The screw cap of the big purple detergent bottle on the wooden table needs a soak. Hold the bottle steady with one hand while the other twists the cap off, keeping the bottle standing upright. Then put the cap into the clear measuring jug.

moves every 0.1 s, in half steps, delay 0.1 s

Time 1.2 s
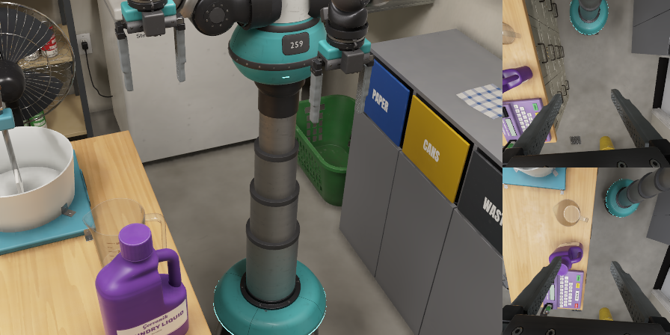C538 R458635489500600499593501537080e421596542 L537653492500600500593500536080e585603540

hold
R500504500 L500504500
R500516500e500516500 L500516500e500516500
R500530500e500530500 L500530500e500532500
R500542500e500540500 L500542500e500540500
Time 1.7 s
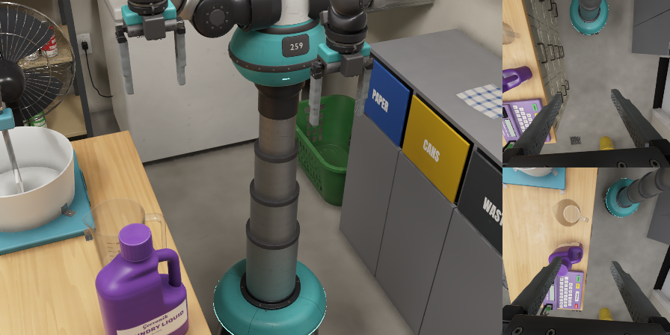C538 R458639489500600499593501537080e421600542 L537656492500600500593500536080e585607540

R500550500e498546498 L500550500e502544500
R500550500e498546498 L500550500e502546500
R500542500e500542500 L500542500e500542500
R500540500e500542500 L500540500e500540500
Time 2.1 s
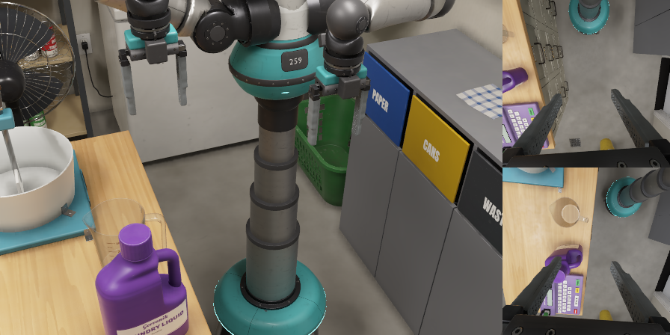C538 R458648489500600499593501537080e420607542 L537666492500600500593500536080e585615540

R500540500e500540500 L500540500e500540500
R500540500e500540500 L500540500e500540500
R500538500e500540500 L500538500e500540500
R500538500e500540500 L500538500e500540500
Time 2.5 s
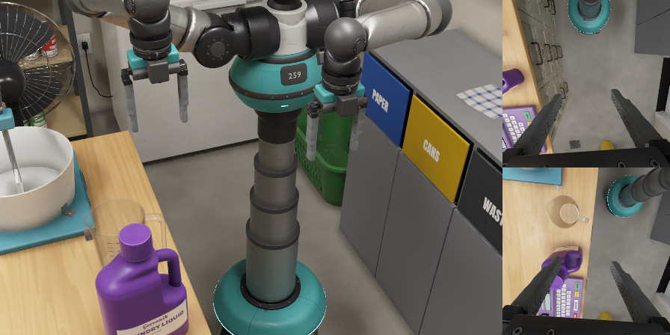C538 R458657489500600499593501537080e420617542 L537675492500600500593500536080e585624540

R500538500e500538500 L500538500e500538500
R500532500e502534502 L500532500e498536500
R500518500e504524501 L500518500e496526503
hold
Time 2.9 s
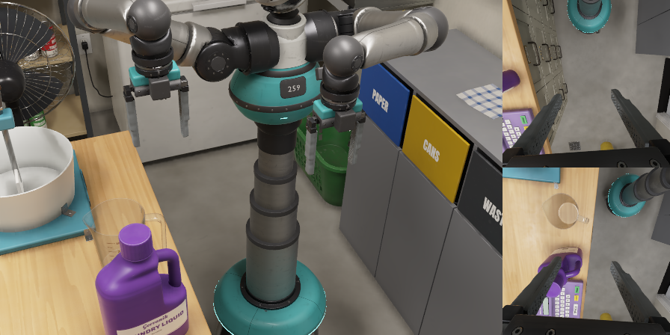C538 R458665489500600499593500537080e421625542 L537683492500600500593500536080e585632540

hold
hold
hold
hold
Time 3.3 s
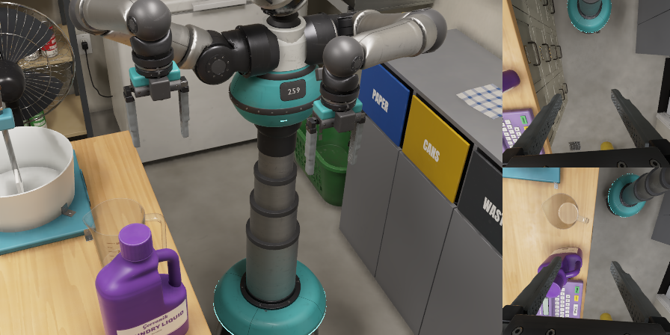C538 R458665489500600499593501537080e421626542 L537682492500600500593500536080e585633540

R500502498500508500500 L498502498
R499502496500518500500 L495504497498502500500
R497504492500534500500 L493506495494504501500
R496504488500552500500 L491506495492506503500
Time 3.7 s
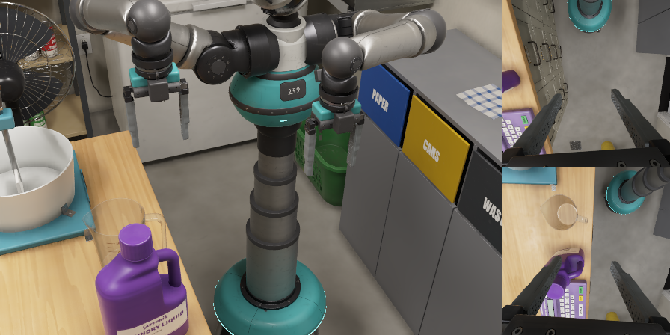C538 R458665489500600499596500527080e421626542 L536683492500600499594501535080e584634540

R498504486500568500500 L485508494490506504500
R497506482500578500500 L480510491488508502497
R495508481500582500500 L478512487486512502500
R495506481500586500500 L474514486483514505495
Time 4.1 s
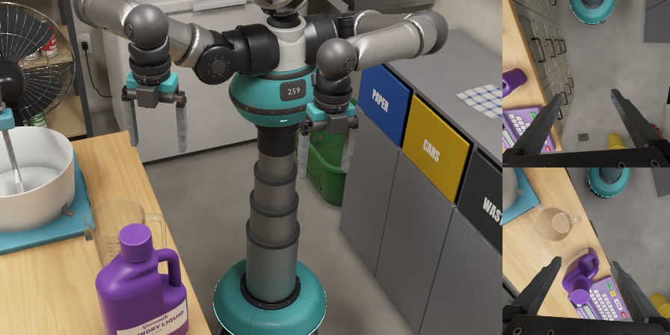C538 R457666485500600500594500467080e425621542 L532685490497599489596506527077e586634540

R495506483500586502500 L469516485481514507500
R497506482500584500500 L467516483479514507500
R495506481500584500500e524474500 L465518481479516505500
R495506481500586500500 L465518481479516505496
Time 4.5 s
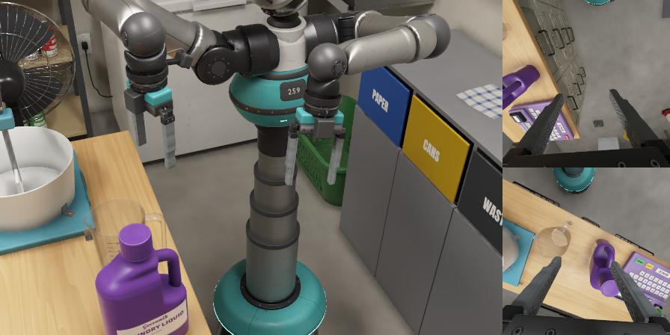C538 R456667481500600500561500421080e428618542 L526689487491597477598513517075e587636540

R497506482500586500500e515490492 L465518481479516505500
R497506482498584500500e511498490 L465518481477516506500
R495508481500584502500e506504487 L463518483477518506500
R495506481500586502500e508502487 L463516483479518507496
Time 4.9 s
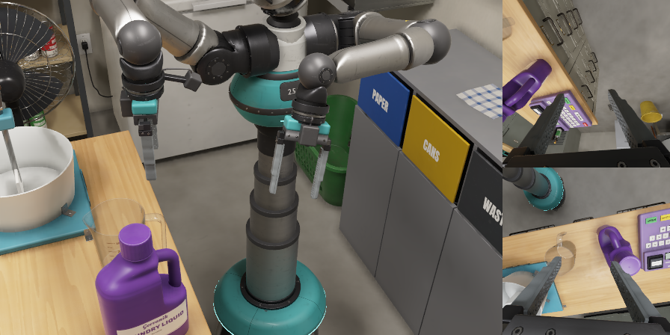C538 R455669477500600500501500400080e432614540 L518693483483591462598519501071e587639539

R495506481500586500500e506502487 L465516481479516507500
R495506481498586500500e508500489 L463516483477516506500
R495506483498584500500e506504487 L463516485477516506500
R497506482500584500500e506506485 L463516485479516505497
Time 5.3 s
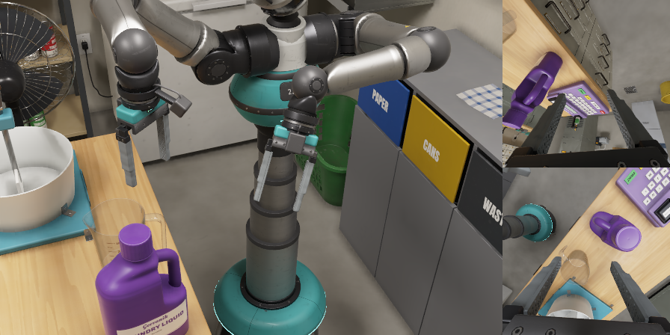C538 R454670472500600500433500425080e434615536 L509697479472581449596523483067e588643537

R497506480500586500500e505508483 L463516483479516505500
R495506481500586502500e508504485 L463516483479516505500
R495508483500584502500e506506485 L463514485477516508500
R497506482500584500500e510500488 L463514485477518508496
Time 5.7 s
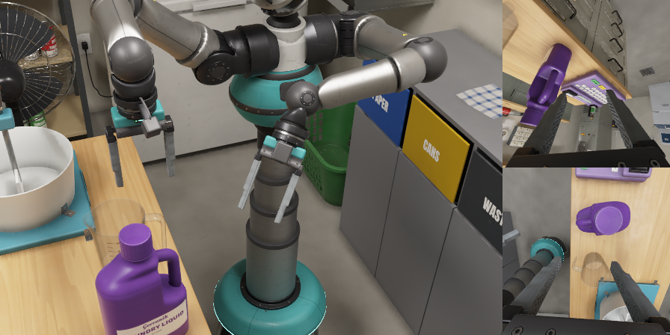C538 R453672468500600501404500474080e435616534 L501699475463572441592523470064e587647536

R495506483500586500500e508504487 L463516485479518505500
R495506481498586500500e510502486 L463516483479516505500
R495508481500586500500e508508485 L463516485479516505500
R497506480500586502500e510506484 L465514485477516506496
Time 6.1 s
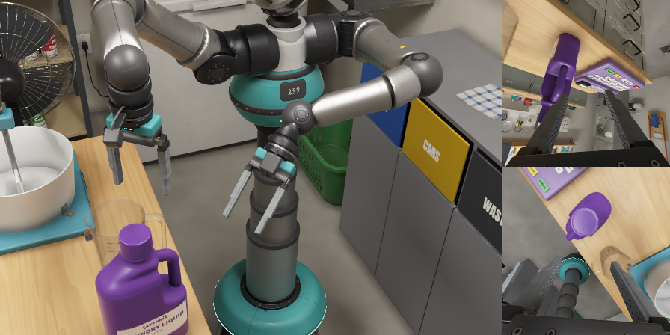C538 R452673464500600500411500545080e438617529 L492703472450558435585520452060e585657533

R497506480500584502500e506508485 L465514485477516506500
R495506483500584500500e508506487 L464514487477516506500
R495506483500586500500e508510485 L462514488479516505500
R495506481500586502500e510508484 L464514487479516507496
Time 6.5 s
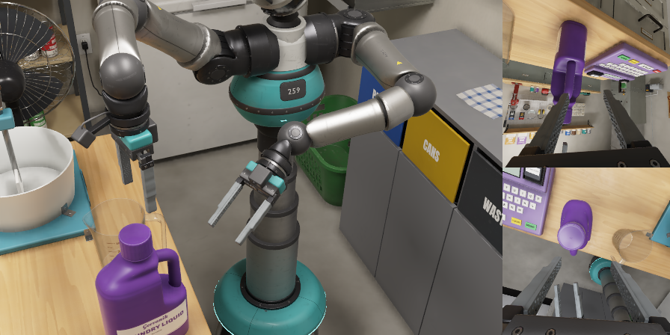C538 R451674460501600501449500586080e439618527 L485706470441545433579516440056e584665532

R495506481500584502500e512506486 L464514487479516507500
R497506482498584500500e510506486 L464514489479516505500e483582511
R495506483498586500500e512506486 L468514491479516505500e484596517
R495506481500584502500e511510482 L472514492481514505500e481584519
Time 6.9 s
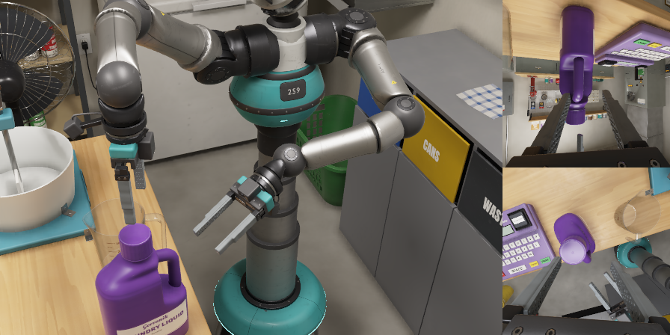C538 R450676456500600500520500598080e442620523 L476710467429530436569508428052e580685534

R497506480500584502500e513510482 L476510492484510504500e478562516
R495506483500582500500e516506485 L479508493486508504497e480544513
R496504486500572500500 L485508496490508502500e483530509
R498502488500558500500 L490504498492506501500e487518506
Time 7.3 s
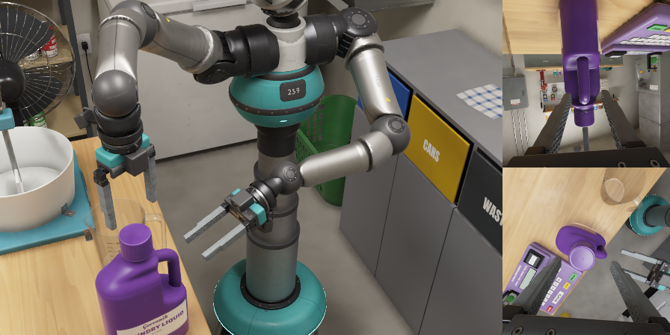C538 R449677452500600500568500573080e445622519 L472712465425522438564502423049e576694536

R498504490500540500500 L491502497494504503500e490512504
R499502494500524500500 L494502499e494510503
R500502498500512500500 L498502498
R500500500
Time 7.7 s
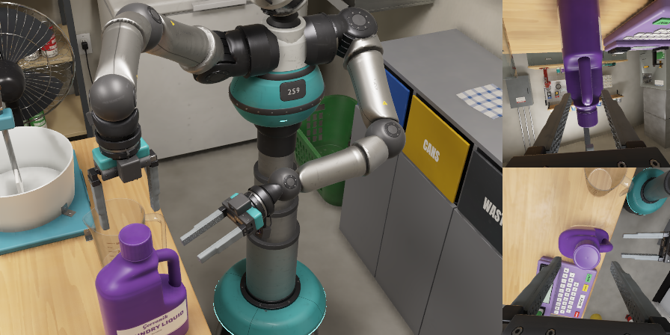C538 R449678450500600500586500551080e447623517 L470712465423519439562500421049e574697537

L500500500
hold
hold
R502508500 L493502495
R502516500 L486504490
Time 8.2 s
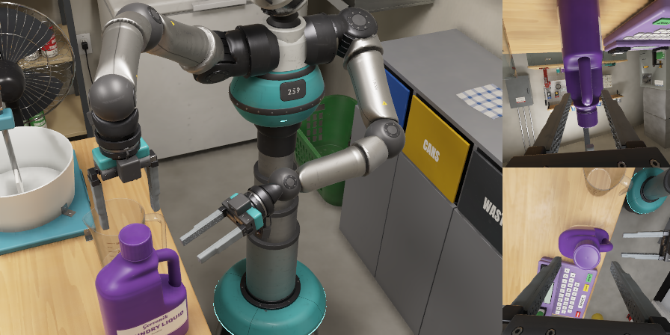C538 R449678450500600500586500552080e447623517 L470712465423519439562501421049e573697537

R500530498 L475506484e467502495
R500540498500500500497 L468508477e455502495
R502546498 L463508473e448498494
R502544498 L465508473498500500500e448494494
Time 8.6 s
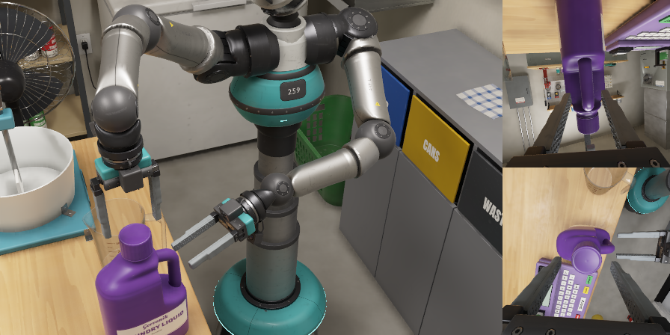C538 R449684450500600500586500552077e446624517 L465713461423519439562501421049e567697536

R502532500 L475508480e461492494
R502520500 L484504488e475492496
R502510500 L493500495e488496498
L498500498e496498499
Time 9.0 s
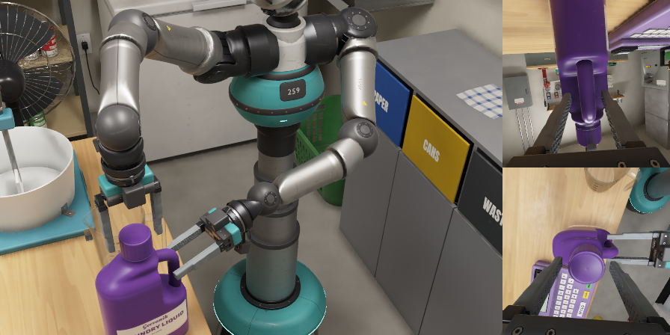C538 R450691450500600500586500552077e445625517 L459715457423519439562500421049e558696535

hold
R500498500500500500460 L500500500500500500460
R500498500500500500460 L500500500500500500460
R500500500500500500460 L500500500500500500460
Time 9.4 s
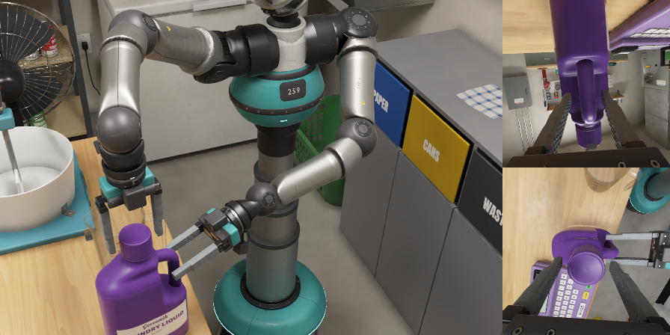C538 R450691450500600500586500552072e445625516 L458715457423519439562500421043e558695535

R500500500500500500460 L500500500500500500461
R500500500500500500460
R500500500500500500490
R500500500500500500490
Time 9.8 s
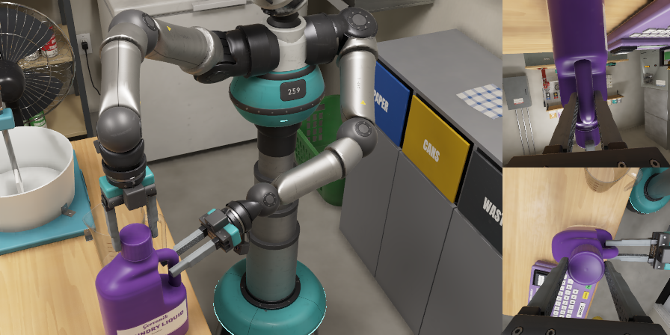C538 R450691450500600500586500552057e445625517 L459715456423519439562500422024e558695535

R500500500500500500490
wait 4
R500500500500484500500
R500500500500460500500
R500500500500428500500
R500500500500404500500
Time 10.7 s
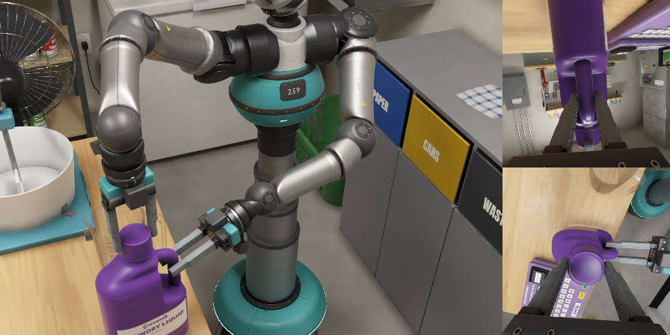C538 R450691450500600500579500562057e444626516 L459715456424519438563500422024e558696536

R500500500500394500500
R500500500500392498500
R500500500500394498500
R500500500500394498500
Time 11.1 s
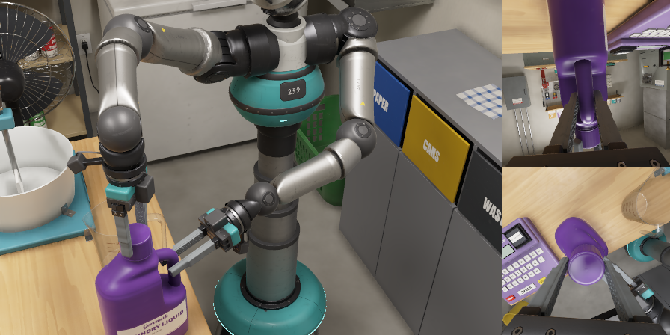C538 R450691450500600500514500599057e442628517 L459715456423519438563500422024e558696535

R500500500500396498500
R500500502502396498500e488518498
R500500502502394498500
R500500502502394498500
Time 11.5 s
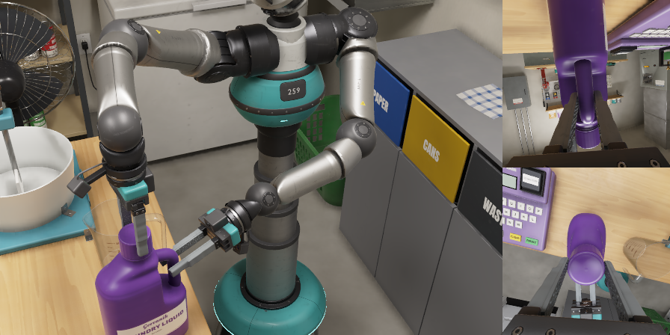C538 R450691449499600500439500579057e439631516 L459715456423519439563500422024e558696535

R500500502502396498500
R500500502502396498500
R500500502502396500500
R500500502502396500500
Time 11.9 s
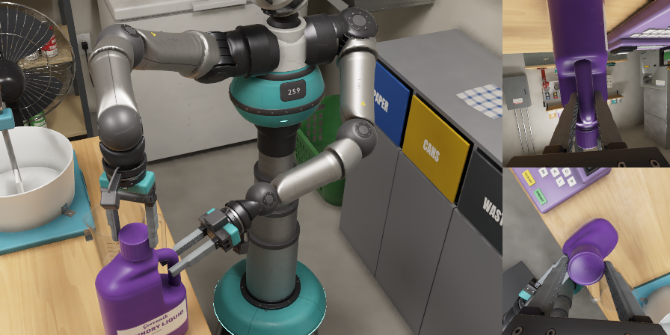C538 R450691449500600499401500511057e438633516 L459715456423519439562500422024e558696535

R500500502504396499500
R498500502502394500500e495512495
R498500502502394500500
R498500502502394500500
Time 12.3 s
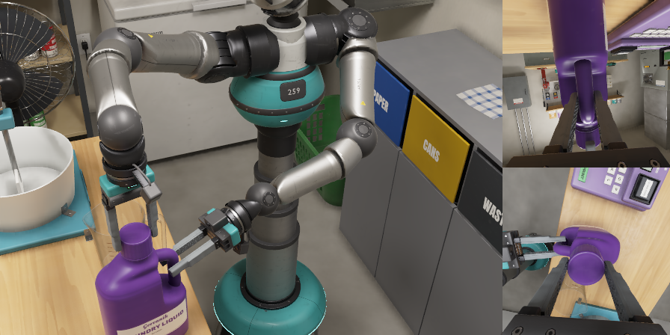C538 R450691449500600499422499437057e436635516 L459715456423519439562500422024e558696535

R498500502502396500500
R498500502502396502500
R498498500502396502500e499512494
R498498500502394502500
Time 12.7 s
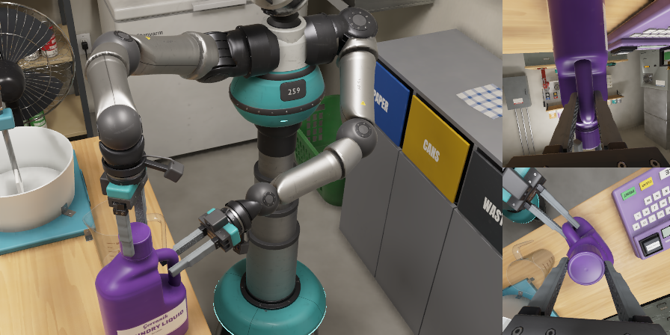C538 R450691450500600499491499400057e436636516 L459715456423519439562500422024e558696535

R498496500502394502500
R498494500502398502500
R498492500502416502500
R500494500500436502500
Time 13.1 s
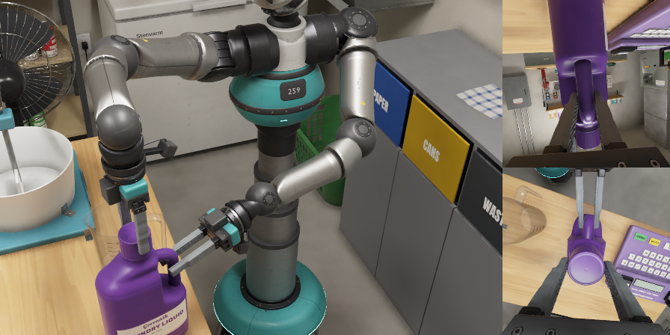C538 R450690450501600500564500423057e435638515 L459715457423519439562500422024e558696535

R500498500500464500500
hold
hold
hold
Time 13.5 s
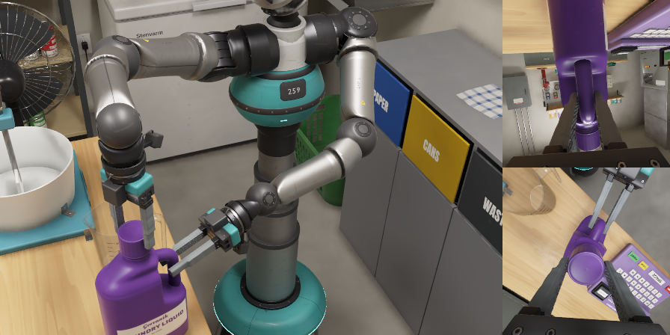C538 R450689450500600500584500446057e436638515 L459715457423519439562500422024e558695535

R500490500
R500480500
R500464500
R498452502
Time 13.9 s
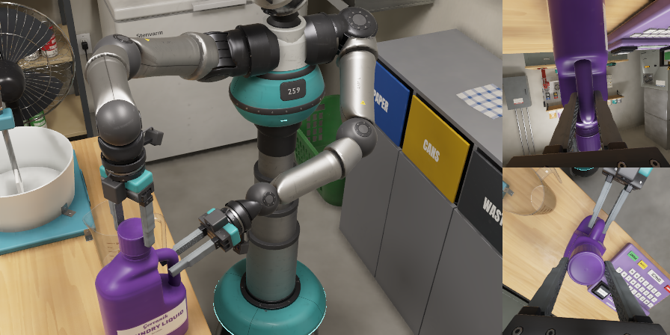C538 R450687450500600500584500446057e436637515 L459715457423519439562500422024e558695535

R493454517
R483464537 L498500502500502500512
R471482561e438512546
R466502582e418536559 L498500502500500500524
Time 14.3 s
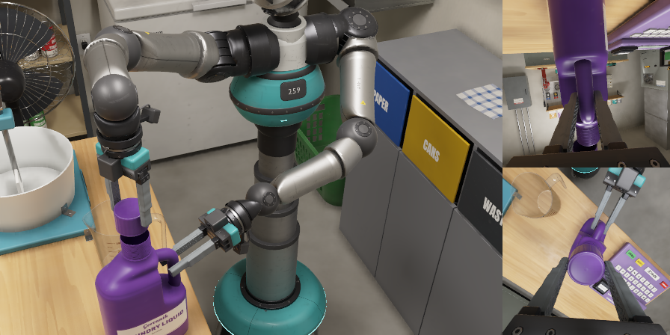C538 R448678454500600500584500446057e435633518 L459715457423519439562500422024e558695535

R463518589 L502500498500500498500
R467526584
R479524558e457546539 L504500499
R488518530 L504500501
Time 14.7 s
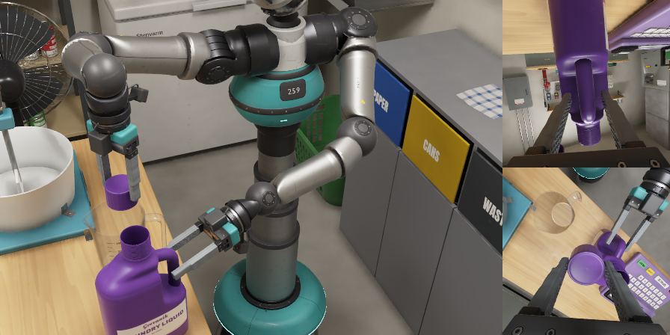C538 R440680472500600499584500446057e418645531 L458715457423519439562500421048e558695535

R495512519 L504498501
R495514517 L505500503
R493514517 L503500504
R493512517 L504500501
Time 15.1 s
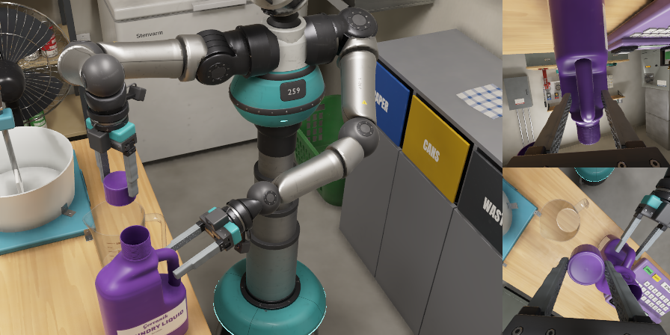C538 R438684478500600500584500445057e413652535 L459715457423519439562500421048e559695535

R493512517 L502498502
R493512517e490518514 L503498504
R494512515e492508513 L503498504
R498510512500498500500e492502515 L507498505
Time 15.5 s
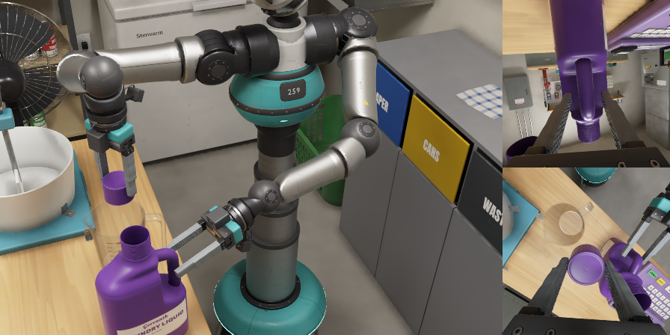C538 R437687481500600500584500445057e412656537 L460714458423519439562500421048e560696535

R498510510e491496520 L507498505
R494510511e491490522 L507498505
R494510513e493482521 L507498505
R496512513e494474525 L507498507
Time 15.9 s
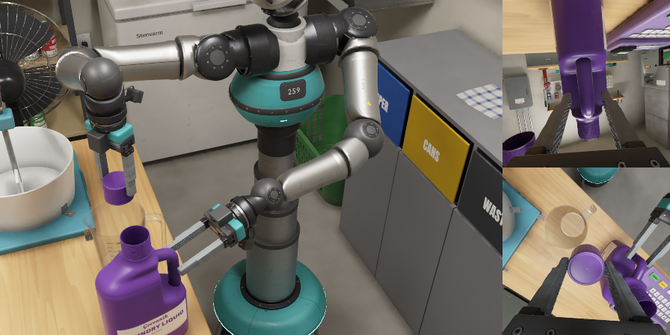C538 R436689484500600500584500446057e410654542 L461714459423519439562500421048e563696536

R496512513e494474527 L507496505
R494512511 L507496505
R494510511 L507496505
R496510511 L507498507
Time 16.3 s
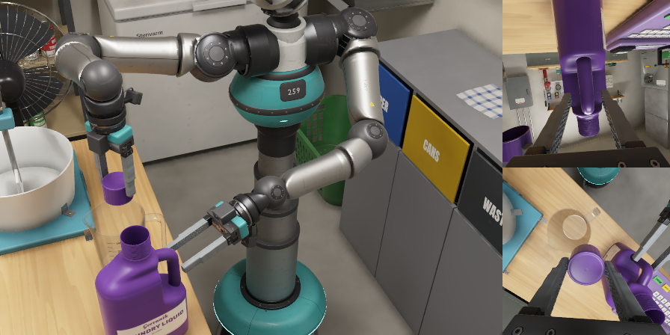C538 R435692487500600500584500446057e409650546 L463713460423519439562500421048e564697536

R496510513e497478523 L507498507
R496510511e499476522 L507498505
R493518517 L514496510
R485540533 L535488527e543518516
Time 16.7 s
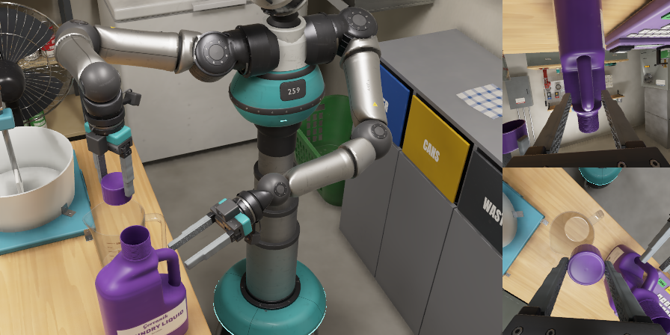C538 R433694490500600500584500446057e409645552 L465713462423519439562500421048e568698537

R481554545 L553478542500500500516
R484556543 L561472551
R488550530 L558472550500500502523
R491536518 L551476541
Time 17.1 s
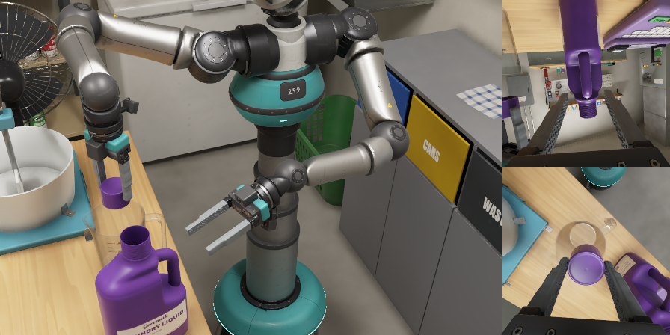C538 R430706498500600500584500446057e408641562 L477707471423519439562500421067e583701542

R496518511 L539480532500500500509
R499508504 L526486522
L514492512
hold
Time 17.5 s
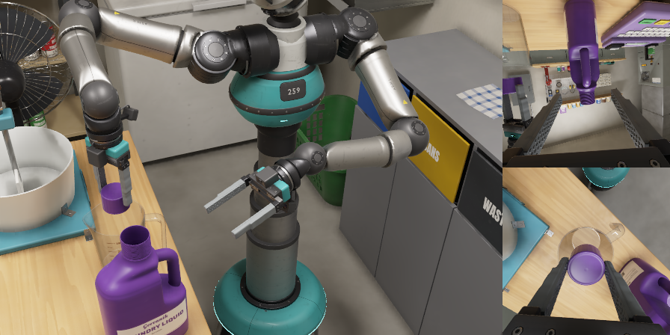C538 R429710500500600500584500446057e408640563 L484704477423519439562500422080e590701545

hold
hold
R498508498 L500500500
R497520496
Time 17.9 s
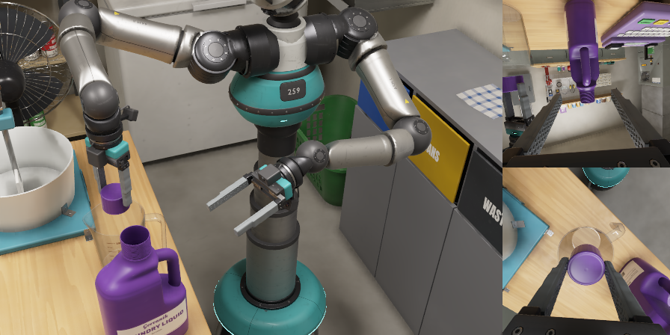C538 R429710500500600500584501446057e408641563 L485703477423519439562500421080e591701545

R497540494
R497560494
R498574498
R498582500
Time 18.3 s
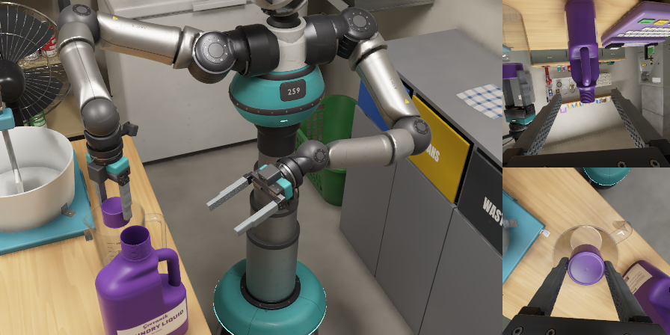C538 R428720499500600500584501446057e408642561 L485703477423519439562500421080e591701545

R500584500
R500584502
R500578502
R500570500
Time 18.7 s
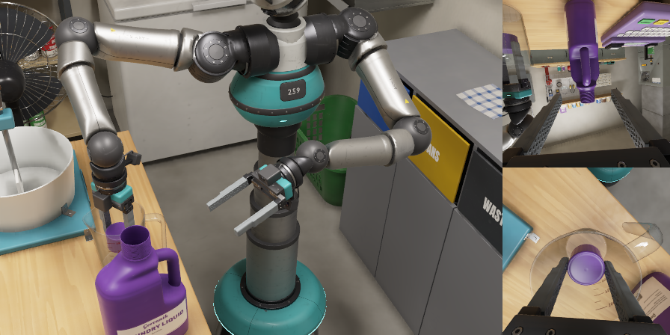C538 R428741499500600500584500446057e407648554 L485703477423519439562500421080e591701545

R500556500
R500540500
R500528502
R500518500
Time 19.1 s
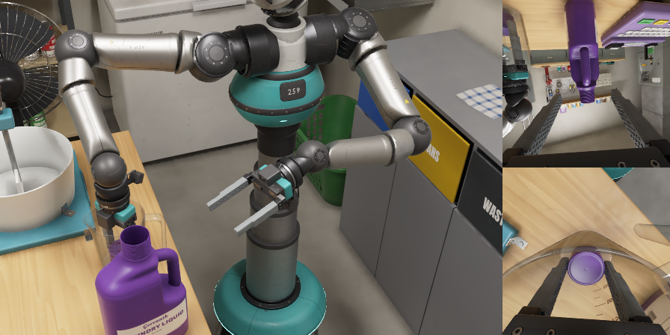C538 R428751499500600500584500446057e407652550 L485703477423519439562500421080e591701545

R500510500
hold
hold
R500504500500500500510
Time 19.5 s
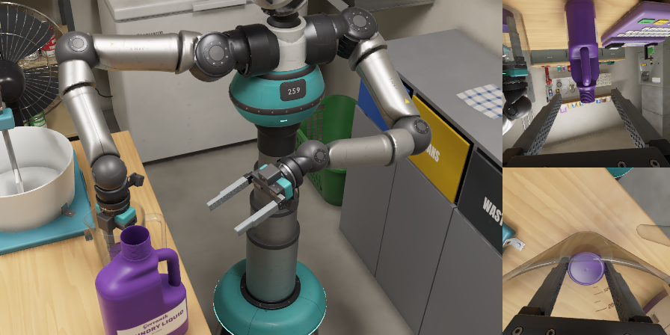C538 R428752499500600500584500446057e408652549 L485703477423519439562500421080e591701545

R500504500500500500506
hold
hold
R500498500
R500488500
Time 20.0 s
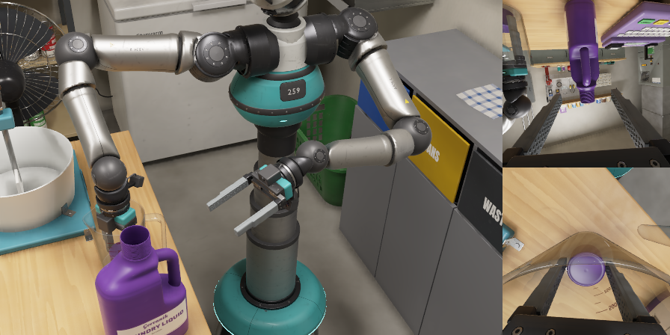C538 R428752499500600500584500446063e408653549 L485703477423519439562500421080e591701545

R500474500
R500460500
R500448498
R500434500e498482527
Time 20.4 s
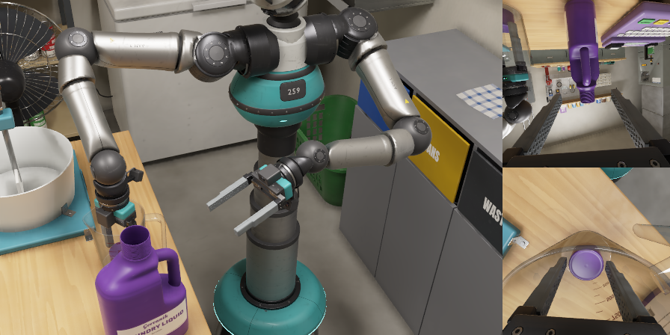C538 R428746499500600500584500446063e407649553 L485703477423519439562500421080e591701545

R500420500
R500408500
R500402500502500500507
R505404505
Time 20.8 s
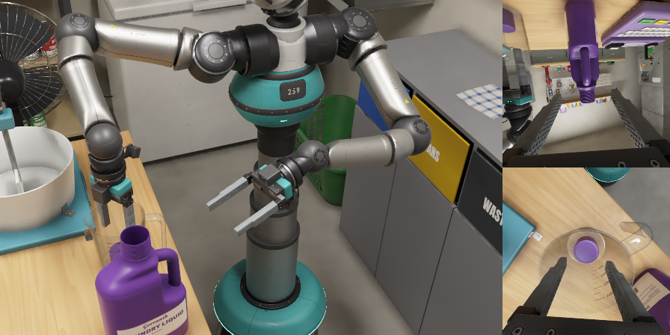C538 R428727499500600500584500446063e408643560 L485703477423519439562500421080e591701545

R510408513500500500510
R513420518
R511436517500500500503
R508458511
